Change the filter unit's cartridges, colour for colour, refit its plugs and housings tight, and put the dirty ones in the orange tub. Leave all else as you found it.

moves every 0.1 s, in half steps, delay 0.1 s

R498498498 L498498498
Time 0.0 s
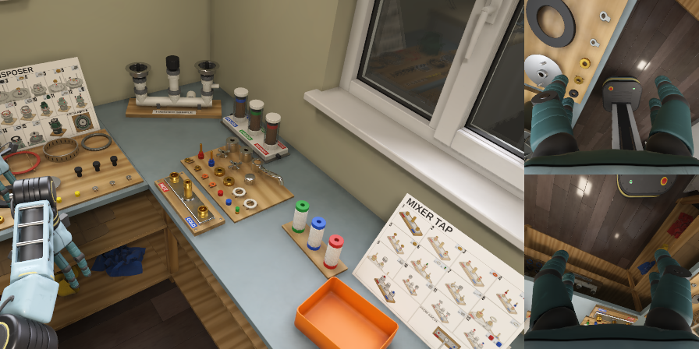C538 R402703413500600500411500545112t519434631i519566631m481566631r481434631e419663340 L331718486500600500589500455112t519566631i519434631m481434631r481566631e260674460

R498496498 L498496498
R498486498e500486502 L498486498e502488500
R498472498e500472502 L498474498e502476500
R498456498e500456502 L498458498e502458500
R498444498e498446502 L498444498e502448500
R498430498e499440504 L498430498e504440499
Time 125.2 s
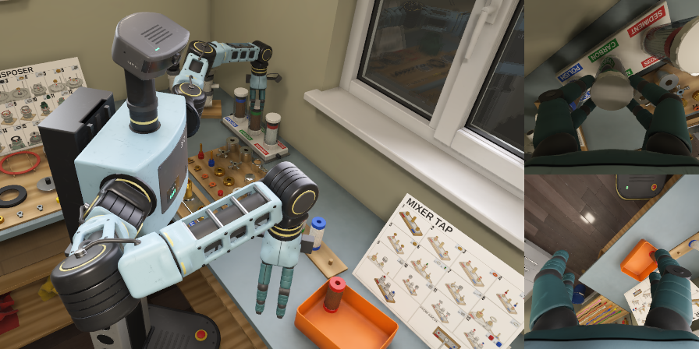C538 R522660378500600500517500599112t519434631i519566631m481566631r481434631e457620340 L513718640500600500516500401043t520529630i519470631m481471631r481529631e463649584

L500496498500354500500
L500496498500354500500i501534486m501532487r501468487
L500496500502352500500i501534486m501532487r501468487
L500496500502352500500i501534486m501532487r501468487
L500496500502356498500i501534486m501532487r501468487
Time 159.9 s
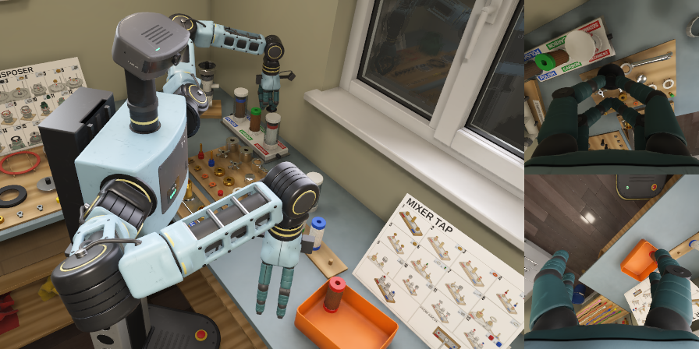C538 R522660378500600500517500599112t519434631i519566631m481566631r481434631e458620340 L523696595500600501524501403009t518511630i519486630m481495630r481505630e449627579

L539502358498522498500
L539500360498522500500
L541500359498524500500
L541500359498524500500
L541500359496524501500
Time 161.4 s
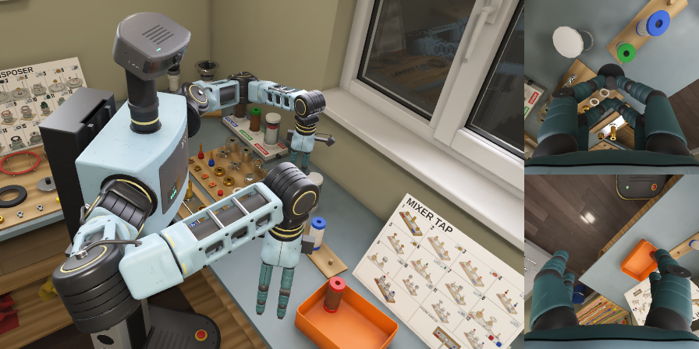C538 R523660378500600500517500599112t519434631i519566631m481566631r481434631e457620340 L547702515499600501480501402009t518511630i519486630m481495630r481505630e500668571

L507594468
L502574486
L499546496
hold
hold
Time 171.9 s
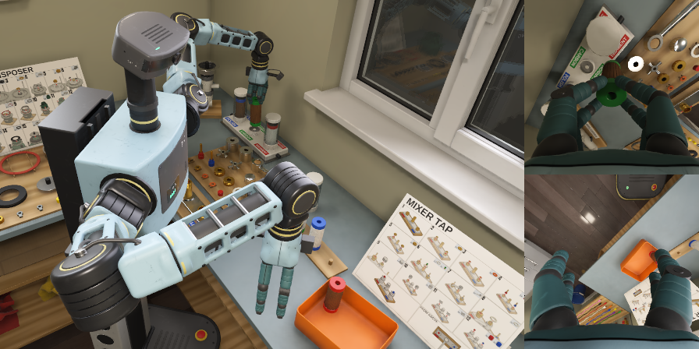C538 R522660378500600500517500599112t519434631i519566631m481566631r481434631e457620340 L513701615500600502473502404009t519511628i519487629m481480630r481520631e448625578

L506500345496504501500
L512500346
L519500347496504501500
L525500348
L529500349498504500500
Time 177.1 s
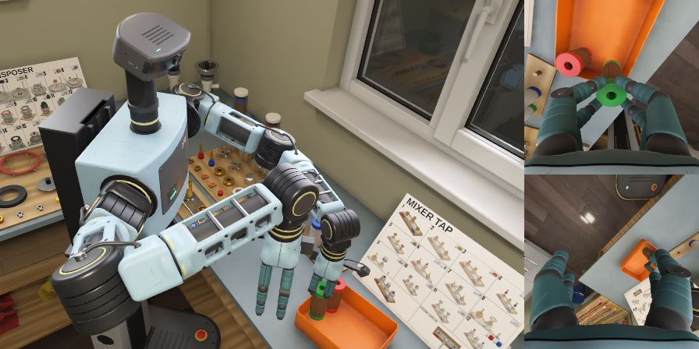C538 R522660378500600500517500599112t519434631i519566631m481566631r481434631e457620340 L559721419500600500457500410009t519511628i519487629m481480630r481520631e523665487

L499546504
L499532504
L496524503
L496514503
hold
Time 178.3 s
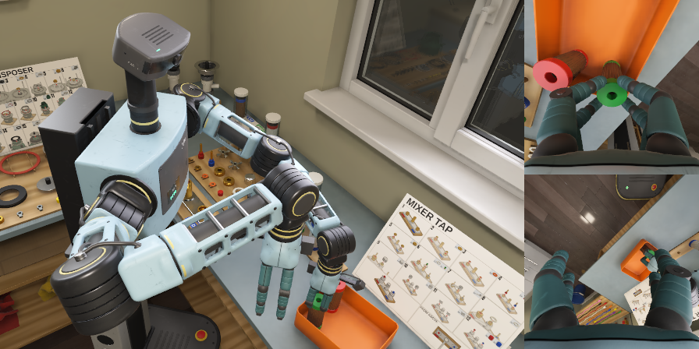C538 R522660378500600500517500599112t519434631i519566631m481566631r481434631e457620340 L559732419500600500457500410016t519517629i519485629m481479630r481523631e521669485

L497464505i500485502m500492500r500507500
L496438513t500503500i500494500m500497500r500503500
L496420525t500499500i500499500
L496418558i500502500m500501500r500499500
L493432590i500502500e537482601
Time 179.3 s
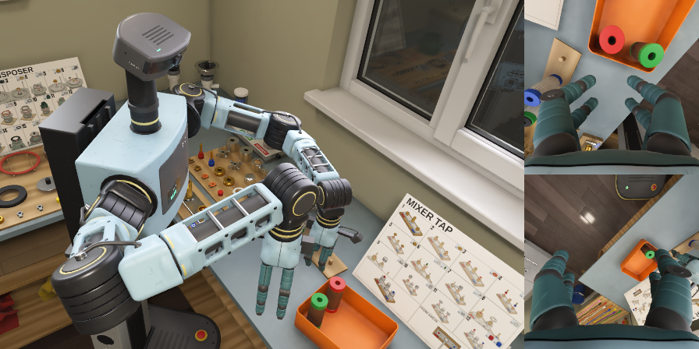C538 R522660378500600500517500599112t519434631i519566631m481566631r481434631e457620340 L557715443501600499457500410041t518528631i519471631m481472631r481528631e529665512

L490500644e479502629
L488500646e471496627
L490500646e462494622
L488500646e453488619
L488500644e444488615
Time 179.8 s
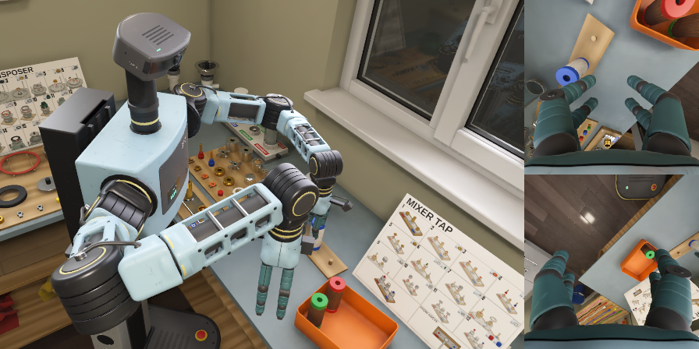C538 R522660378500600500517500599112t519434631i519566631m481566631r481434631e457620340 L556715471501600499457500410041t518528631i519471631m481472631r481528631e525666539

L488500644
L490500642
L490504634
L490510621
L493520588
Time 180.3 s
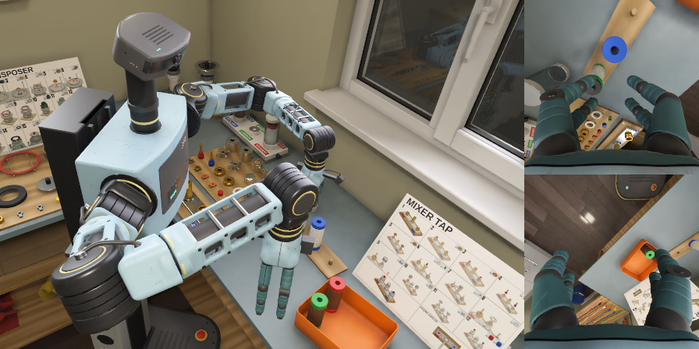C538 R522660378500600500517500599112t519434631i519566631m481566631r481434631e457620340 L554715498500600499457499410041t518528631i519471631m481472631r481528631e513664561

L495528556
L496524525
L498516511
hold
hold
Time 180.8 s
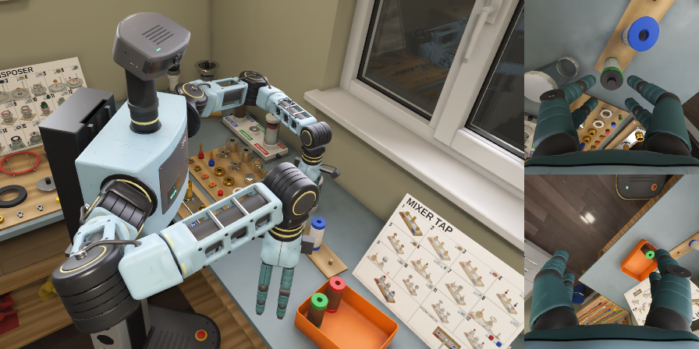C538 R522660378500600500517500599112t519434631i519566631m481566631r481434631e457620340 L553720507500600500457500410041t518528631i519471631m481472631r481528631e506663567

hold
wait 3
L499498496
hold
hold
hold
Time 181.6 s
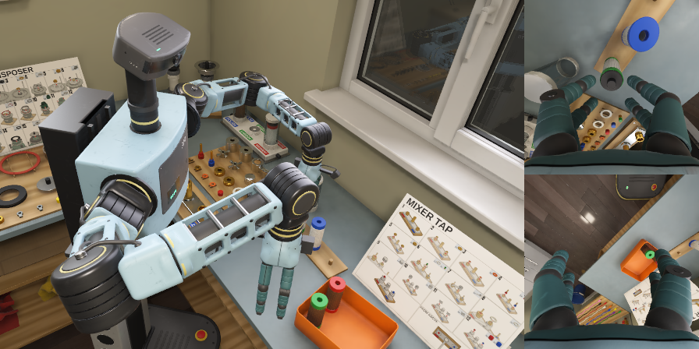C538 R522660378500600500517500599112t519434631i519566631m481566631r481434631e457620340 L554720507500600500457500410041t518528631i519471631m481472631r481528631e506663567

hold
L498512498
L498524498
L498534498
L498538498
L498538500
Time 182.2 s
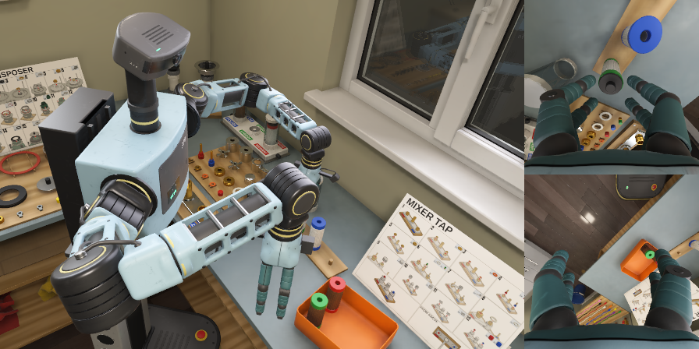C538 R522660378500600500517500599112t519434631i519566631m481566631r481434631e457620340 L554723507500600500457500410041t518528631i519471631m481472631r481528631e506664567

L498538500t500494500i500506500m500505500r500495500
L498534500t500488500i500512500m500511500r500489500
L498532500t500488500i500512500m500511500r500488500
L498522500t500489500i500512500m500511500r500489500
Lt500499500i500501500m500501500r500499500
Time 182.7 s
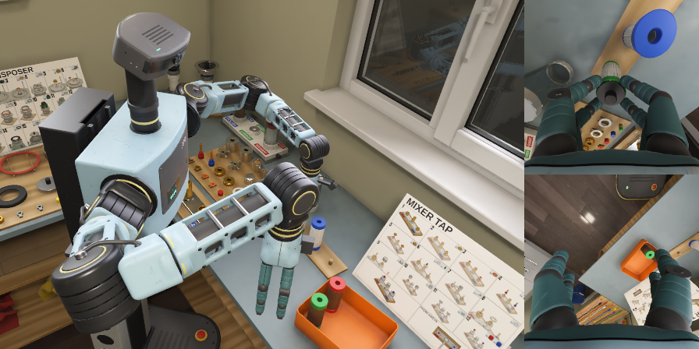C538 R522660378500600500517500599112t519434631i519566631m481566631r481434631e457620340 L554730507500600500457500410021t518518631i519480631m481479631r481520631e506667566

Lt500492496i500513495m500514495r500488495
Lt500484492i500525487m500527487r500475488
Lt500478489i500533481m500535481r500467482
Li500532482m500533482r500469483
L498502500t499480490i500531483
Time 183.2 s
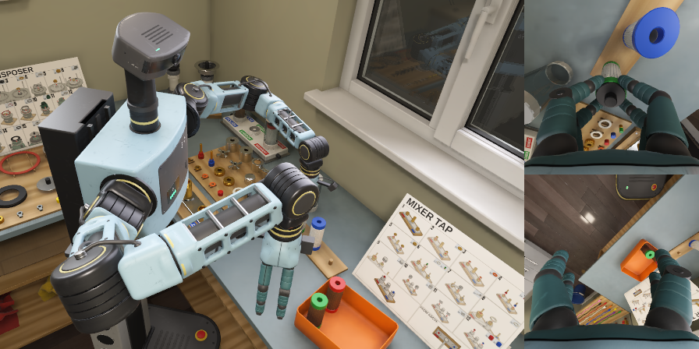C538 R522660378500600500517500599112t519434631i519566631m481566631r481434631e457620340 L554731507500600500457500410016t519515630i519483630m481481630r481517630e506667566

L498490500m500532483
L498472500t499481491
L500442500
L498410500t499486494i500523489m500524489r500477490e503468506
L495384505t499487495i500521490m500523490r500479491e500460510
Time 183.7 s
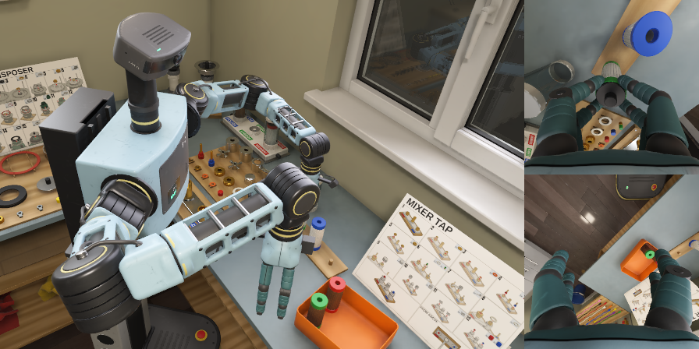C538 R523660378500600500517500599112t519434631i519566631m481566631r481434631e457620340 L554726507500600500457500410016t519515630i519483630m481482630r481517630e506666566

L490370514t499485494i500525488m500526488r500476489e496456513
L476378541t499482492i500528486m500529485r500472486
L463396571t499480490i500531483m500532482r500469483
L450430600t499480491m500532483
L441458618
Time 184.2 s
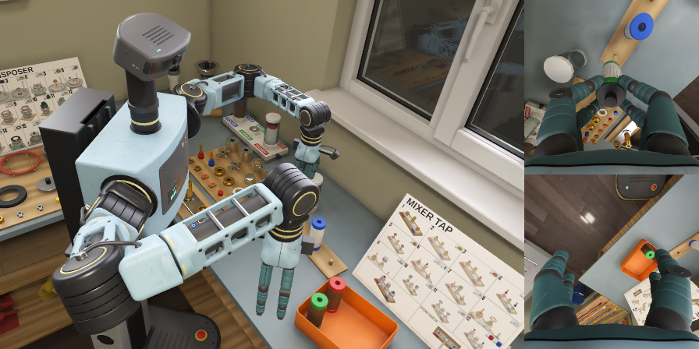C538 R523660378500600500517500599112t519434631i519566631m481566631r481434631e457620340 L550704513501600500457500410016t519515630i519483630m481482630r481517630e503658571

L435482629
L433492633
L431498633
L431498633
L431498633
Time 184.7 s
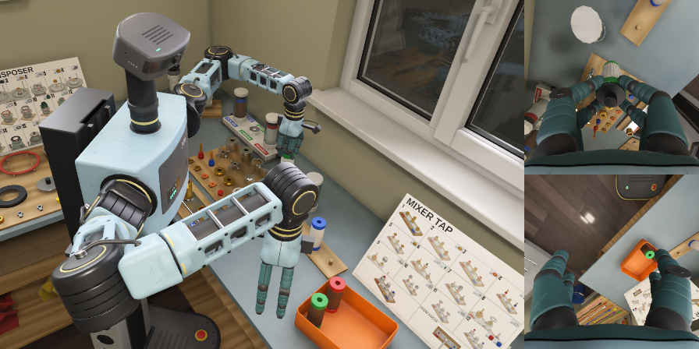C538 R522660378500600500517500599112t519434631i519566631m481566631r481434631e457620340 L538701538500600499457500410016t519515630i519483630m481482630r481517630e479651582

L431498633
L431498631e381472494
L431498631
L433498633502500500500
L435500633
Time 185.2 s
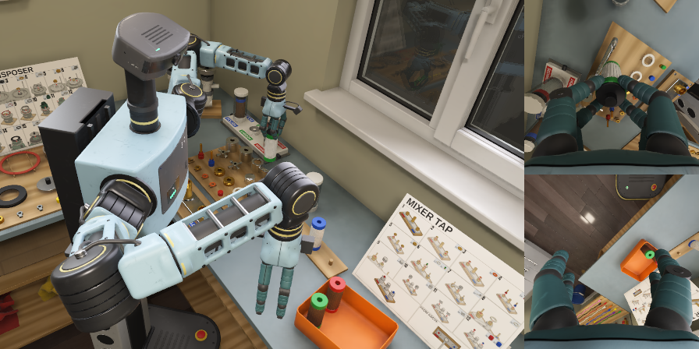C538 R522660378500600500517500599112t519434631i519566631m481566631r481434631e457620340 L526701565500600499457500410016t519515630i519483630m481482630r481517630e453643583

L440498634
L446498637e449496484
L455498640
L463498642
L474500644
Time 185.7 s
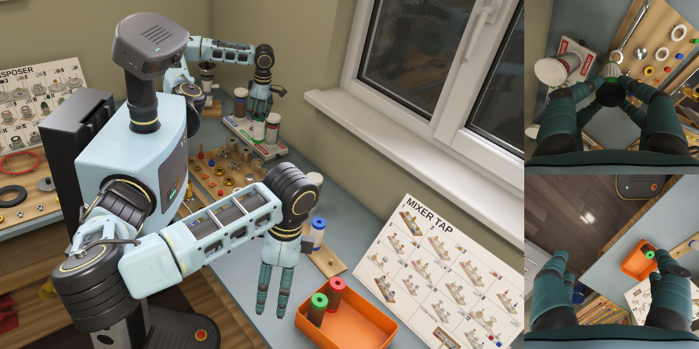C538 R522660378500600500517500599112t519434631i519566631m481566631r481434631e457620340 L515701592501600499457500410016t519515630i519483630m481482630r481517630e440641580

L482498647
L492498647
L498500646
L504512643
L507526635
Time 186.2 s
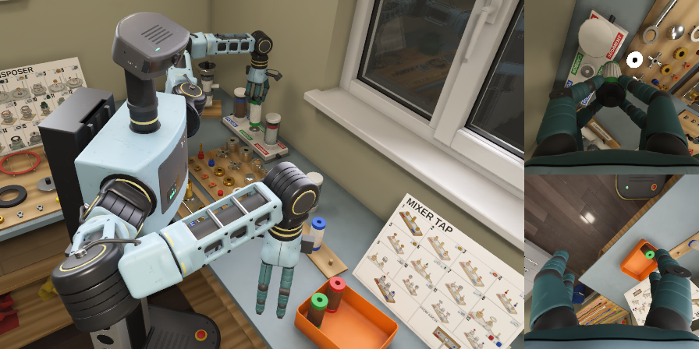C538 R522660378500600500517500599112t519434631i519566631m481566631r481434631e457620340 L513701621500600499457499410016t519515630i519483630m481482630r481517630e445642582

L505554613
L504576584
L503578552t499481491i501530483m501532482r501470483
L502566526i501530483m501532482r501470483
L502540510i501530483m501532482r501470483
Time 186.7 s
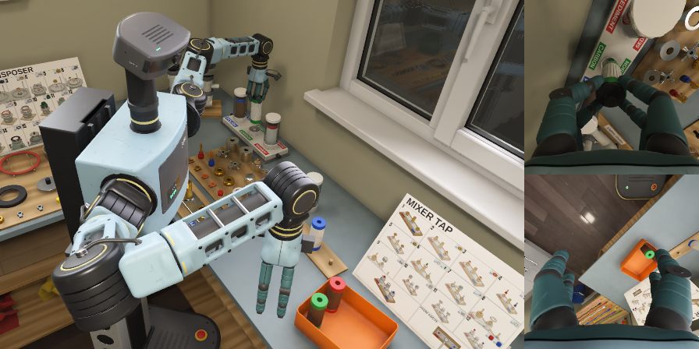C538 R523660378500600500517500599112t519434631i519566631m481566631r481434631e457620340 L514711639500600499457499410016t519515630i519483630m481482630r481517630e461647584

L500520500i501530484m501532483r501470484
Li501530484m501532483r501470484
Li501530483m501532482r501470483
Li501530483m501532482r501470483
Li501530483m501532482r501470483
Li502530484m502532483r502470484
Li502530484m502532483r502470484
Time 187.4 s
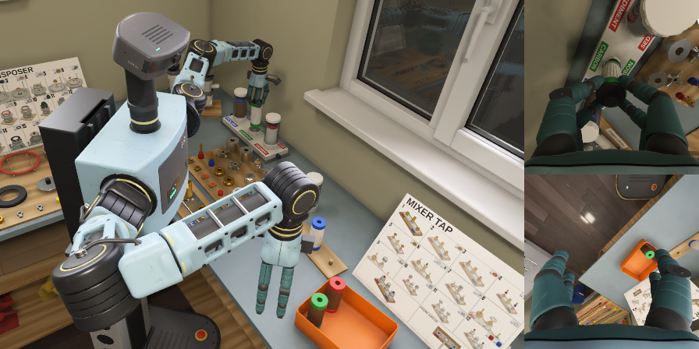C538 R522660378500600500517500599112t519434631i519566631m481566631r481434631e457620340 L514717641500600500457500410016t519515630i519483630m481482630r481517630e463648584

Li502530483m502532482r502470483
L497496496i502530483m502532482r502470483
Li502530483m502532482r502470483
Li502530483m502532482r502470483
Li502530483m502532482r502470483
Li502530483m502532482r502470483
Li502530483m502532482r502470483
Li502530483m502532482r502470483
L498502498i502530483m502532482r502470483
L497510496i502530483m502532482r502470483
L497520496i502530483m502532482r502470483
L497526496t498482492i502530483m502532482r502470483
L498526498i502530483m502532482r502470483
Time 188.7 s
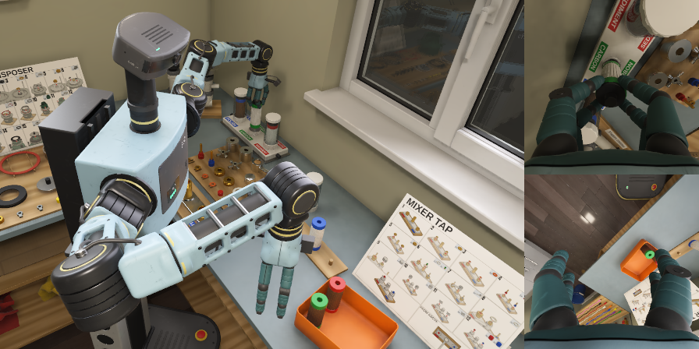C538 R522660378500600500517500599112t519434631i519566631m481566631r481434631e457620340 L514718640500600500457500410016t519515630i519483630m481482630r481517630e463648584

L498526498i502530483m502532482r502470483
L498520498i502530484m502532482r502470484
Li502530484m502532482r502470484
Li502530484m502532482r502470484
Li502530484m502532482r502470484
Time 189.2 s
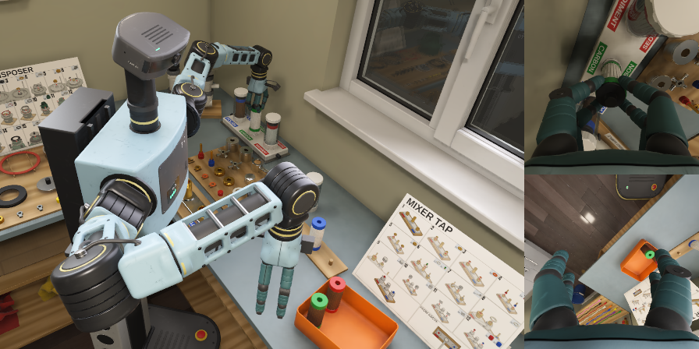C538 R522660378500600500517500599112t519434631i519566631m481566631r481434631e457620340 L514722640500600500457500410016t519515630i519483630m481482630r481517630e464649584

Li502530484m502532482r502470484
Li502530484m502532482r502470484
Li502530484m502532482r502470484
L498506500i502530484m502532482r502470484
L498512500i502530484m502532482r502470484
L498518500i502530484m502532482r502470484
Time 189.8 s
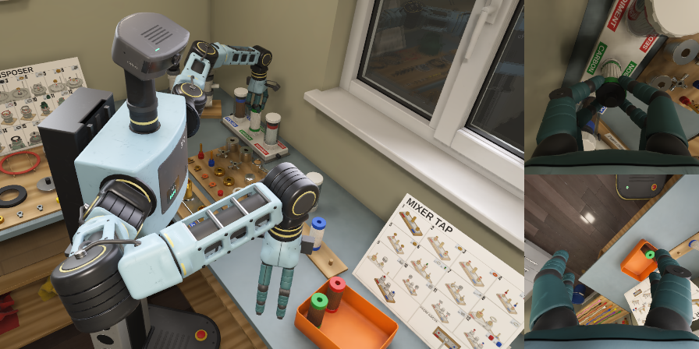C538 R522660378500600500517500599112t519434631i519566631m481566631r481434631e458620340 L514723640500600500457500410016t519515630i519483630m481482630r481517630e464649584

L498524498i502530484m502532482r502470484
L498528498i502530484m502532482r502470484
L500530500i502530484m502532482r502470484
L500528500i502530483m502532482r502470483
Li502530483m502532482r502470483
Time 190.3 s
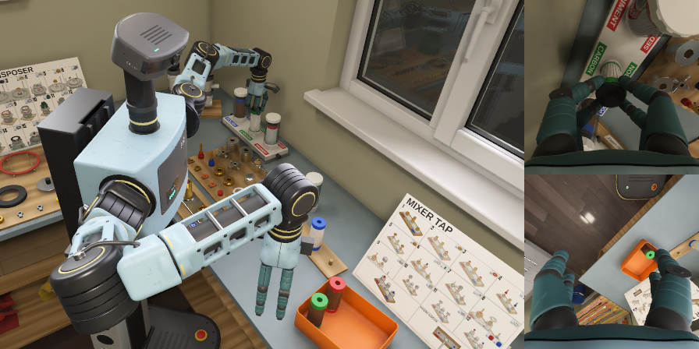C538 R522660377500600500517500599112t519434631i519566631m481566631r481434631e458620340 L514725640500600501457501410016t519515630i519484630m481482630r481517630e465650584

L500516500t500480491m500531484r500470484
hold
hold
L500508500
L500500500t499485494i500524489m500524489r500477489
L500498500t500495498i500508497m500509497r500492497
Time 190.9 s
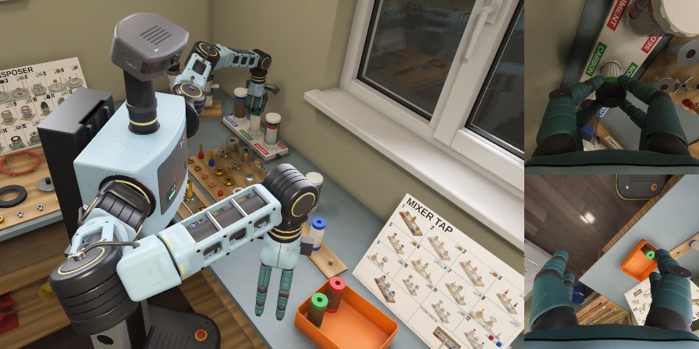C538 R522661377500600500517500599112t519434631i519566631m481566631r481434631e458620340 L514726640500600501457501410016t520515630i519484630m481482630r481517630e466650584

L500498500t500501500i500499500m500499500r500501500
L500496500t500503500i500497500m500497500r500503500
L498492498t500504500i500496500m500495500r500504500
L498478498t499510500i500491500m500491500r500509500
L498460498t499511501i500490501m500491501r500509501
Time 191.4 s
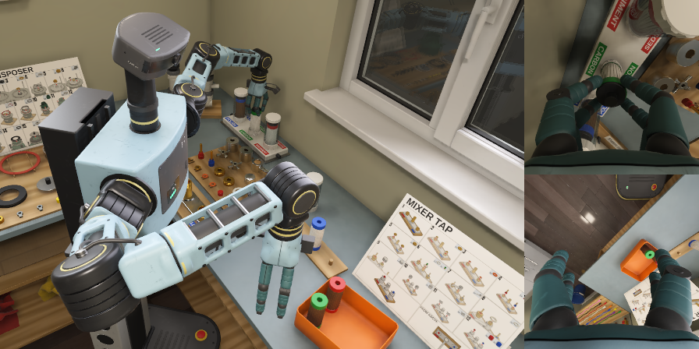C538 R522660378500600500517500599112t519434631i519566631m481566631r481434631e458620340 L514726640500600500457500410022t520519630i519480630m481478630r481521630e465650584

L497430496t499518501i500482501m500483501r500518501
L498406488m500488501r500513501
L502396463i500490500e455480497
L505398432e440478496
L511424399e434478493
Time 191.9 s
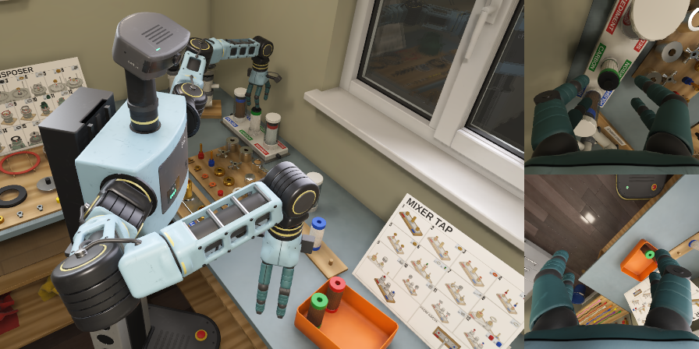C538 R522660378500600500517500599112t519434631i519566631m481566631r481434631e457620340 L514711637500600500457500410061t519538631i519462631m481462631r481538631e461647584

L513452376e438482492
L519478361
L522492354
L528498353
L534498354
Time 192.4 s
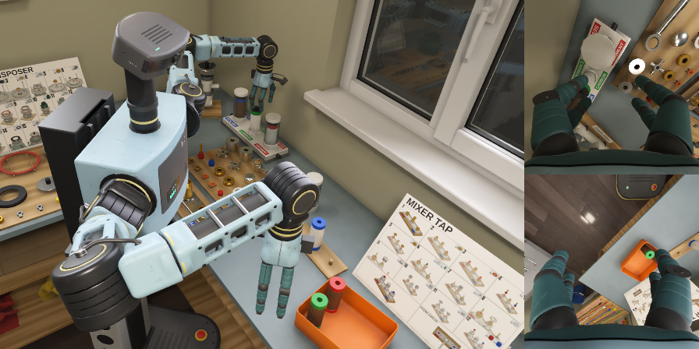C538 R522660378500600500517500599112t519434631i519566631m481566631r481434631e458620340 L518703613500600501457501410062t519539631i519461631m481462631r481539631e448643583

L543500357
L551500359
L562500364
L571500368
L580500373
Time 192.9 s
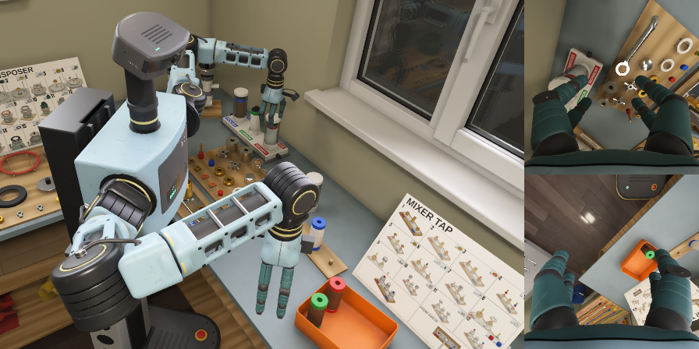C538 R522660378500600500517500599112t519434631i519566631m481566631r481434631e458620340 L528703586500600501457501410062t519539631i519461631m481462631r481539631e450642583

L585500378
L587498380
L587498382
L587498382
L588500384
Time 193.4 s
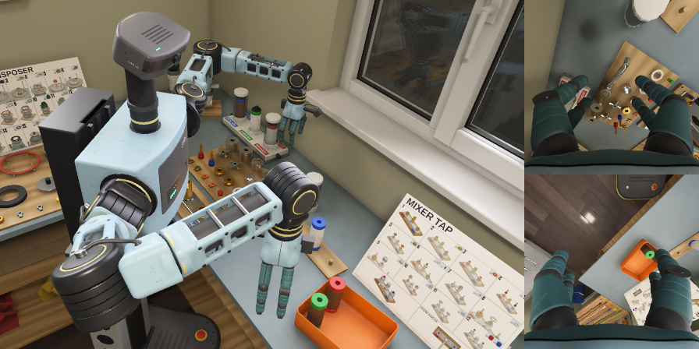C538 R522660378500600500517500599112t519434631i519566631m481566631r481434631e457620340 L545703563500600501457500410062t519539631i519461631m481462631r481539631e469647584

L588508384
L585522388
L571550407e594532458
L553572428
L531576456
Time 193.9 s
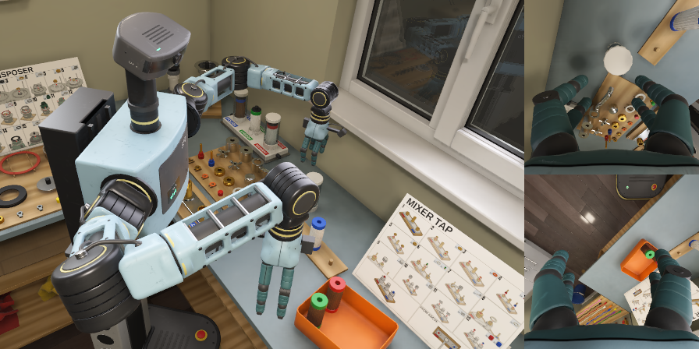C538 R523660378500600500517500599112t519434631i519566631m481566631r481434631e457620340 L562708542499600500457500410062t519539631i519461631m481462631r481539631e492656577

L514566477
L503542493
L500522498
hold
hold
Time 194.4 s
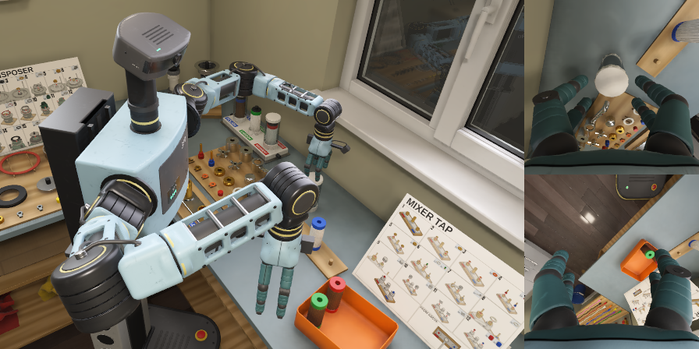C538 R522660378500600500517500599112t519434631i519566631m481566631r481434631e457620340 L565718537500600500457500410062t519539631i519461631m481462631r481539631e498659574

hold
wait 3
L496498503
hold
hold
L498500500
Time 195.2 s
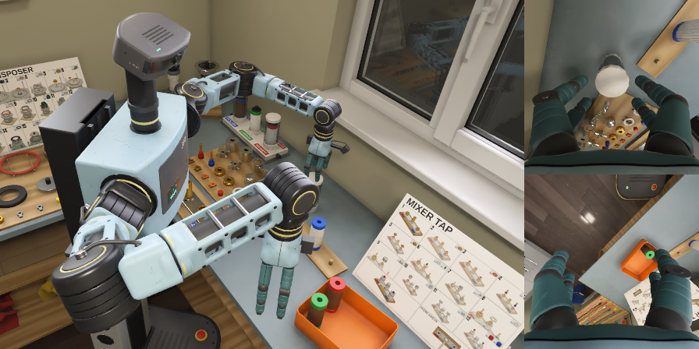C538 R522660378500600500517500599112t519434631i519566631m481566631r481434631e457620340 L565718538500600500457500410062t519539631i519461631m481462631r481539631e498659574

L498500500
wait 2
L498510498
L497522496
L497532496
L498536498t500494500i500506500m500506500r500494500
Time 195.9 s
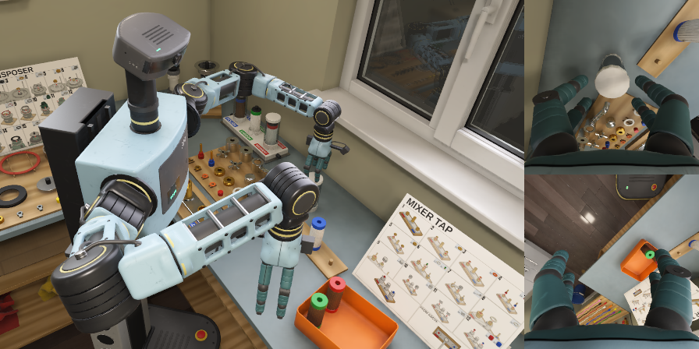C538 R522660378500600500517500599112t519434631i519566631m481566631r481434631e457620340 L565720538500600500457500410062t519539631i519461631m481462631r481539631e498659574

L498536498t500488500i500512500m500512500r500488500
L498532500t500488500i500512500m500512500
L498522498t500489500i500512500m500511500r500489500
Lt500495499i500508498m500510498r500491498
Lt500486496i500522493m500525492r500478493
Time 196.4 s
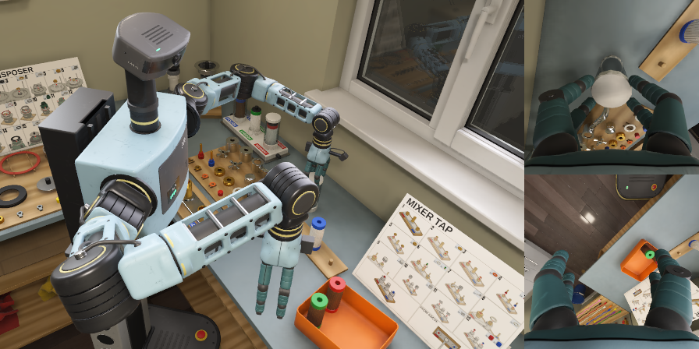C538 R522660378500600500517500599112t519434631i519566631m481566631r481434631e457620340 L565725537500600500457500410045t519530631i519469631m481468632r481530632e498660574

L498512502t500478492i500535486m500537485r500466486
Lm500537485
hold
L496508503m500535486
L496496503
L496480503
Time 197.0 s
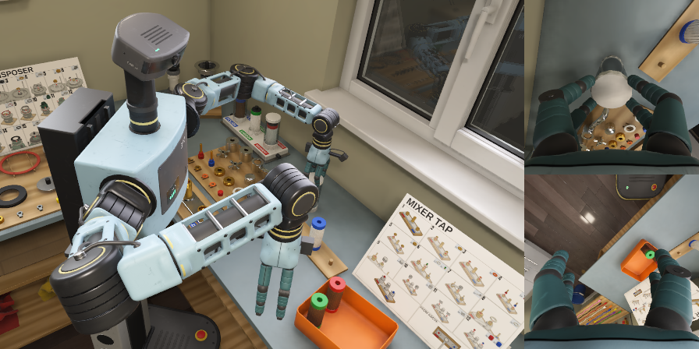C538 R522660378500600500517500599112t519434631i519566631m481566631r481434631e457620340 L565725537501600500457500410041t519528630i519471631m481470631r481529631e498661573

L498450502
L498416500
L498386498
L496368499
L492358503500496500500
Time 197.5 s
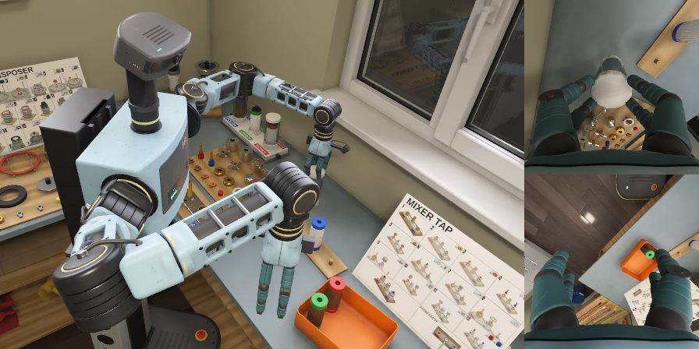C538 R523660378500600500517500599112t519434631i519566631m481566631r481434631e457620340 L565716537500600500457500410041t519528630i519471631m481470631r481529631e497658574

L488358510500492500500
L474366529500480500500
L457378548500468502500
L437402570500452502500
L422428588500438502500
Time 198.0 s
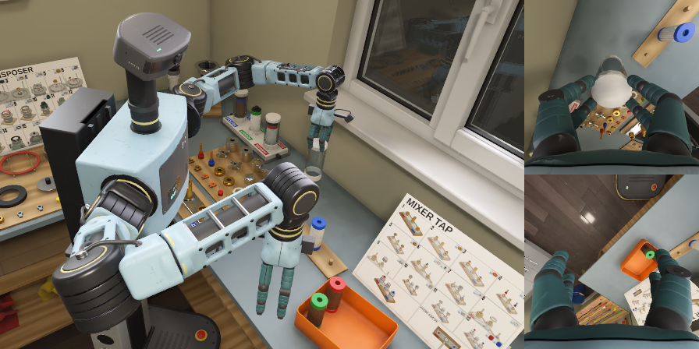C538 R523660378500600500517500599112t519434631i519566631m481566631r481434631e457620340 L563692540501600500463500407041t519528630i519471631m481470631r481529631e496653576

L411456600500430500500
L407476607498424500500
L405490607500422502500
L403496610500422502500e384486522
L403498608500422502500
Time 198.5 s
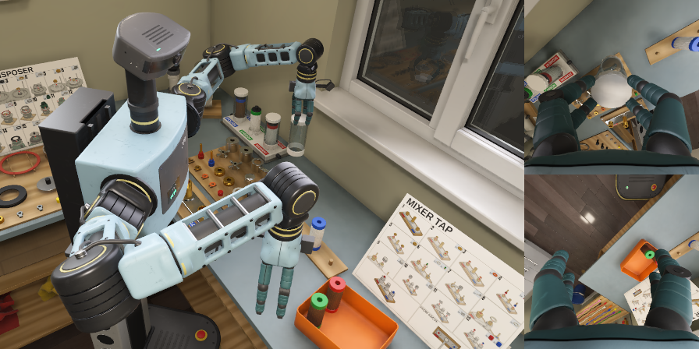C538 R522660378500600500517500599112t519434631i519566631m481566631r481434631e457620340 L548680558501600500504500400041t519528630i519471631m481470631r481529631e476649583

L403498610500422500500
L403500608500422500500
L403500608500422502500e394468487
L405498609500422502500e401456480
L408496613500420502500
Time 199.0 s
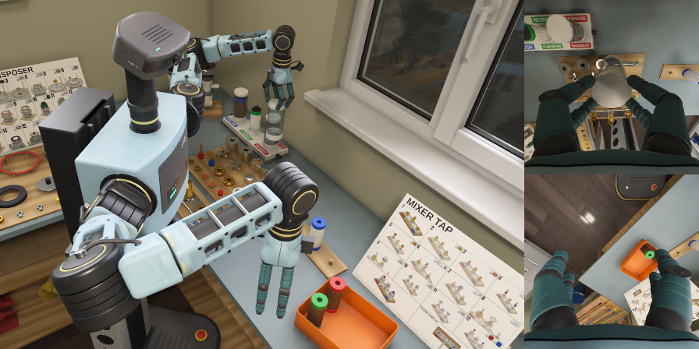C538 R522660378500600500517500599112t519434631i519566631m481566631r481434631e457620340 L528680581501600499559499419041t519528630i519471631m481470631r481529631e454646584

L418494617502420502500
L430496623502418500500
L449498630502418500500
L466500638500416500500
L485498640502418502500
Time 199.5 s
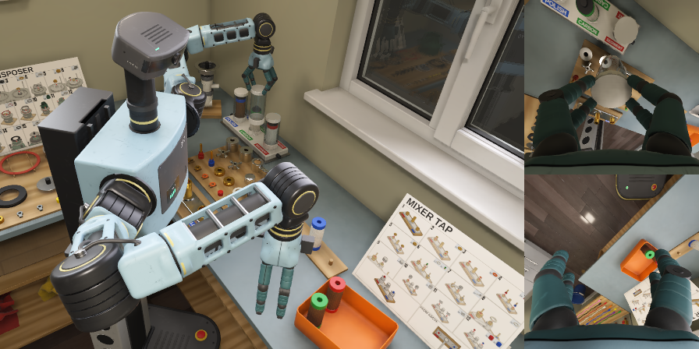C538 R522660378500600500517500599112t519434631i519566631m481566631r481434631e458620340 L513680605501600499593499462041t519528630i519471631m481470631r481529631e442640580

L500498642502420502500
L511498634502426502500
L515502623502432500500
L511512591502448500500
L508522558502464502500i501534487m501535486r501467487
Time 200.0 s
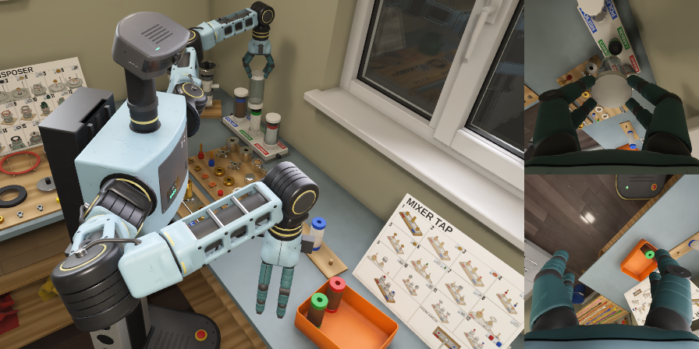C538 R522660378500600500517500599112t519434631i519566631m481566631r481434631e457620340 L512679633500600499599500515041t519528630i519471631m481470631r481529631e456640583

L503520528i501534487m501535486r501467487
Li501534487m501535486r501467487
L500504502i501534487m501535486r501467487
Li501534487m501535486r501467487
Li501534487m501535486r501467487
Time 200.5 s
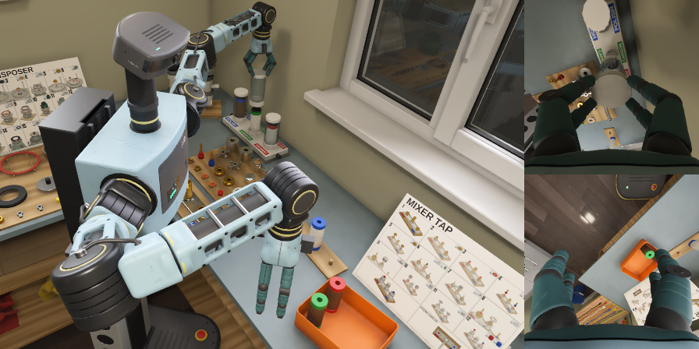C538 R522660378500600500517500599112t519434631i519566631m481566631r481434631e457620340 L513683640500600499595500530041t519528630i519471631m481470631r481529631e464642584

Li501534487m501535486r501467487
Li502534487m502535486r502467487
Li502534487m502535486r502467487
L497496496i502534487m502535486r502467487
L497496494i502534487m502535486r502467487
Li502534487m502535486r502467487
Li502534487m502535486r502467487
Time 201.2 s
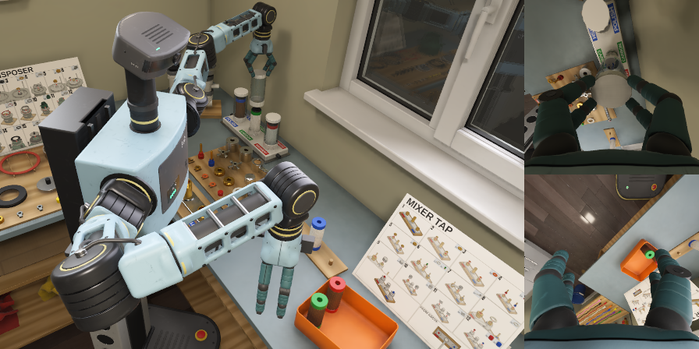C538 R522660378500600500517500599112t519434631i519566631m481566631r481434631e457620340 L514683640500600500595500530041t519528630i519471631m481470631r481529631e464642584

Li502534487m502535486r502467487
Lt499480494i502534487m502535486r502467487
Li502534487m502535486r502467487
Li502534487m502535486r502467487
L498506498i502534487m502535486r502467487
L498520502i502534487m502535486r502467487
L498546502i502534487m502535486r502467487
L498576502i502534487m502535486r502467487
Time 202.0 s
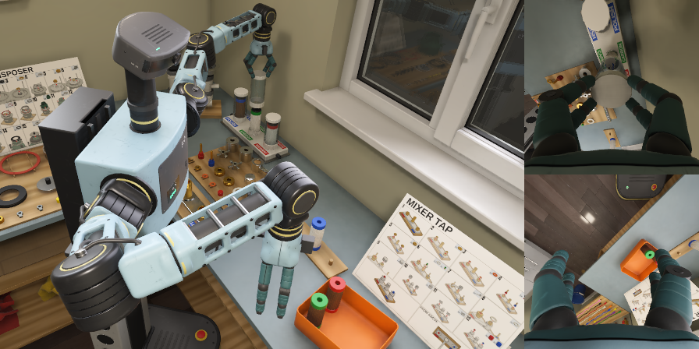C538 R522660378500600500517500599112t519434631i519566631m481566631r481434631e457620340 L514684640500600500595500530041t519528630i519471631m481470631r481529631e464642584

L496602501i502534487m502535486r502467487
L496616499i502534487m502535486r502467487
L496610499i502534487m502535486r502467487
L497590496i502534487m502535486r502467487
L498564498i502534487m502535486r502467487
